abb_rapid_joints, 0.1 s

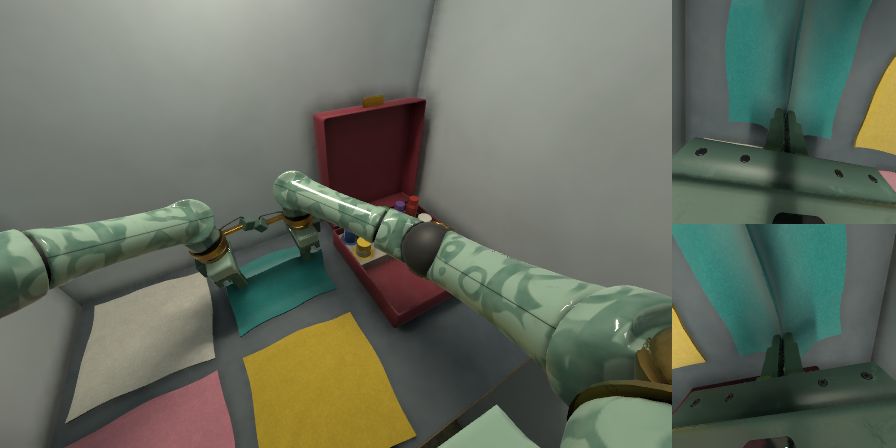R joints 67 15 -55 62 90 -119 -16, 590 -157 58, 1 -4 -100, 100 4 1, 4. L joints 96 4 -119 56 132 -65 -24, 578 9 60, 2 -21 -98, -100 -4 -1, 4. Torso joints 319. Camera 150 -36 565, 68 -32 -66, -43 -90 0
T_ROB_R: MoveAbsJ [66.6,14.9,-55.4,62.3,89.8,-119.4,-16.1], vmax, fine, tool0;
T_ROB_R: g_MoveTo 4.1;
T_ROB_L: MoveAbsJ [96.2,3.6,-119.2,56.5,131.8,-65.0,-24.4], vmax, fine, tool0;
T_ROB_L: g_MoveTo 4.2;
Set_torso [319.1];

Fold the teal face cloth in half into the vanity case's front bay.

T_ROB_R: MoveAbsJ [67.7,16.1,-55.2,65.2,92.9,-123.0,-12.8], vmax, fine, tool0;
T_ROB_R: g_MoveTo 1.7;
T_ROB_L: MoveAbsJ [98.8,4.1,-119.1,58.6,133.3,-66.3,-23.0], vmax, fine, tool0;
T_ROB_L: g_MoveTo 1.6;
